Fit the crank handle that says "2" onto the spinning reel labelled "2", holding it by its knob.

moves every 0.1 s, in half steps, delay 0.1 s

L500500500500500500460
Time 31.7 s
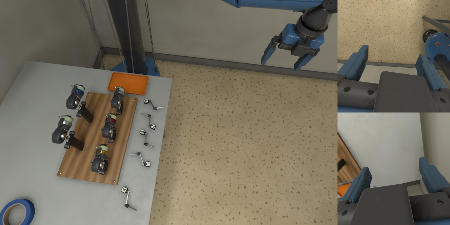C565 R329624326500600500403500525094e348589400 L589622346500600500403500525094e530583395

L491504494500504502460
L477510484498510502460
L455522468495518505500
L431534453495526507500
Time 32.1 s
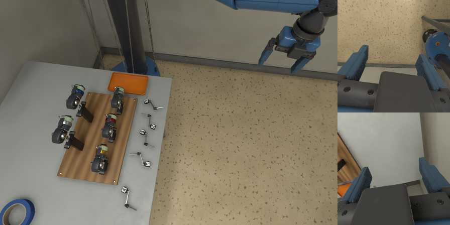C565 R329624326500600500403500525094e348589400 L586624343499600499405499530089e529584395

L414538444494532509461
L405542442492534511500
L398542445492536511500
R500498502 L395542453492536511500
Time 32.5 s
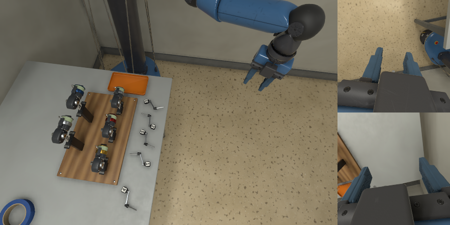C565 R329624326500600500403500525094e348589400 L566633331491599495415494552042e520590392

L394540457490536512500
L391540462490536512500
L388538468492536513500
L385538473492536513500
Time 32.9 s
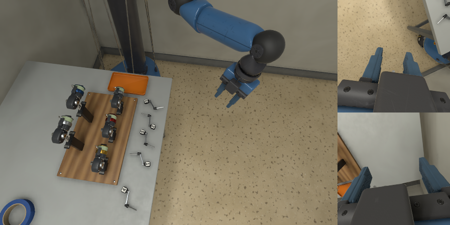C565 R329624326500600500403500525094e348589400 L542642321481598493433492574042e510597391

R500500500 L384538477492536513500
L383536483492536513500
L382534489489534514500
L381532497489534514500
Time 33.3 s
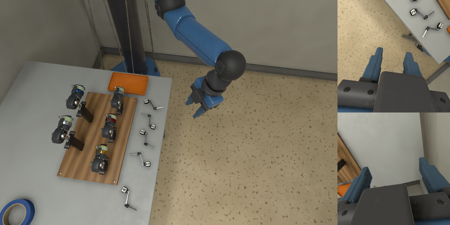C565 R329624326500600500403500525094e348589400 L516650317470595494457492590042e499603391

L384530504491534515500
L391528509491532515500
L403524511494528513500
L421518510494524511500
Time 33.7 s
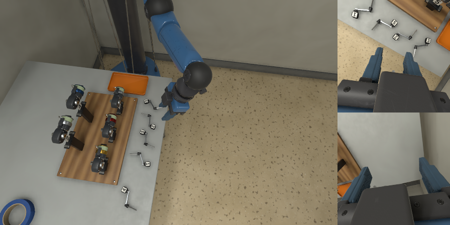C565 R329624326500600500403500525094e348589400 L491657318458591496482496598042e490609394

L441512510494518509500
L460510509497512506500
L477506506499506504500
hold
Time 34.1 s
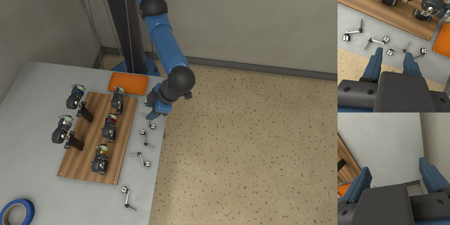C565 R329624326500600500403500525094e348589400 L479660319453588499494498600042e485611397

hold
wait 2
R500500500
R500510500e500510500 L500508502e500510502
R500524502e500526500 L500524502e500526502
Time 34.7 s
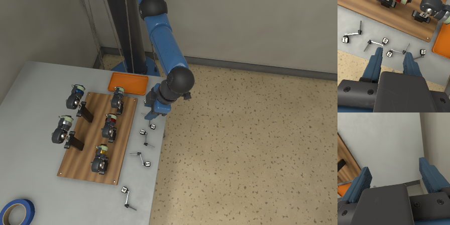C565 R329624326500600500403500525094e348589400 L479660320453588499494498600042e484612397

R500540502e500540502 L500540500e500538500
R500550500e500544502 L500550500e500542500
R500548498e500542502 L500548500e500542500
R500542500e500540500 L500542500e500540500
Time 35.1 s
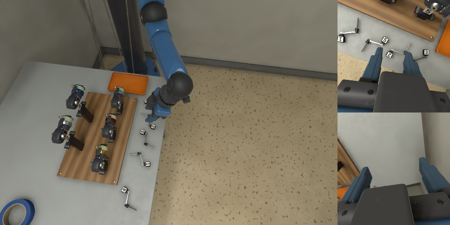C565 R329632326500600500403500525094e348596400 L479668320453588499494498600042e484619397

R500538502e500540500 L500538500e500540500
R500538502e500540500 L500538500e500540500
R500538500e500540500 L500538500e500540500
R500532500e500538498 L500532500e500540500
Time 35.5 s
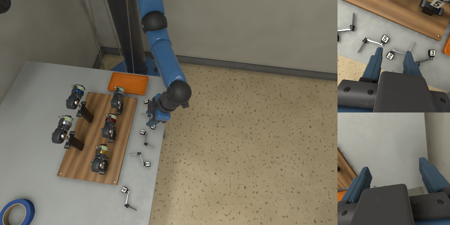C565 R329642326500600500403500525094e348605400 L479678320453588499494498600042e484628397

R500520500e500530498 L502520500e500534500
hold
hold
L500498502
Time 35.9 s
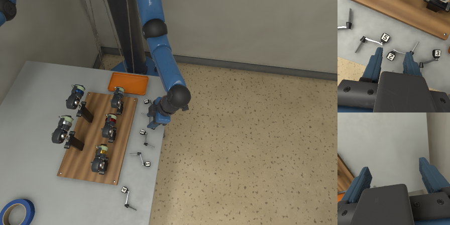C565 R329646326500600500403500525094e348611400 L479682319453588499494498600042e484634397

hold
hold
L500506500498506498500
L500512500499510496500
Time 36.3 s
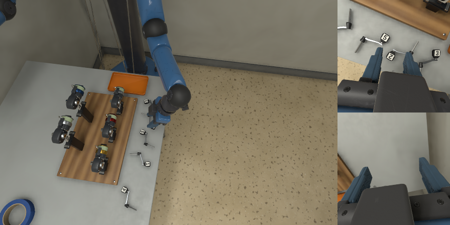C565 R329646326500600500403500525094e348611400 L479682320453588499494498600042e484634397

L502520502499516494500
L502528502499524492500
L502536502498530489500
L504540503498530487500
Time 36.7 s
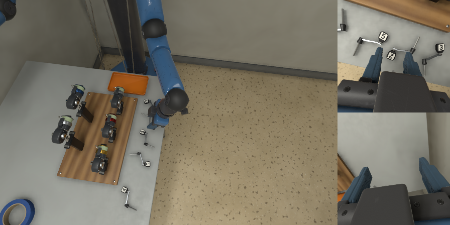C565 R329646326500600500403500525094e348611400 L479687320457590504507498600042e484633395

L504538503498528487500
L504534503498526489500
L502532502499516494500
L500528500
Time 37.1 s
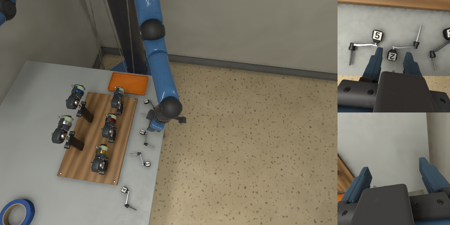C565 R329646326500600500403500525094e348611400 L480695321467594512529498596042e482631391

L500520500
L500514500
hold
hold
